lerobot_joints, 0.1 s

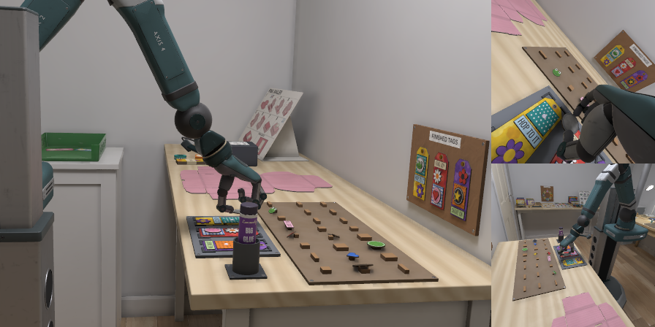R joints 81 28 125 -10 -1, 153 -490 28, -1 -1 -100, 18 -98 1, 18, tips 17 23 107, 17 68 108, 7 44 66. Torso joints 595. Base. Camera -996 -297 343, 97 -17 -17, -16 -99 4
{"j1.pos": 80.9, "j2.pos": 27.7, "j3.pos": 125.5, "j4.pos": -10.5, "j5.pos": -1.5, "grip.pos": 19, "thumb_x.pos": 16.7, "thumb_y.pos": 22.7, "thumb_z.pos": 106.8, "index_x.pos": 17.1, "index_y.pos": 68.2, "index_z.pos": 107.6, "middle_x.pos": 6.5, "middle_y.pos": 43.6, "middle_z.pos": 66.2, "t1.pos": 595.1, "forward.pos": 0.0, "left.pos": 0.0, "turn_left.pos": 0.0}

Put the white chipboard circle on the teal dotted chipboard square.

{"j1.pos": 77.2, "j2.pos": 27.4, "j3.pos": 126.3, "j4.pos": -11.0, "j5.pos": -0.7, "grip.pos": 16, "thumb_x.pos": 16.5, "thumb_y.pos": 23.6, "thumb_z.pos": 106.1, "index_x.pos": 17.0, "index_y.pos": 65.1, "index_z.pos": 106.6, "middle_x.pos": 6.5, "middle_y.pos": 43.6, "middle_z.pos": 66.6, "t1.pos": 595.1, "forward.pos": -0.1, "left.pos": 0.0, "turn_left.pos": 0.0}
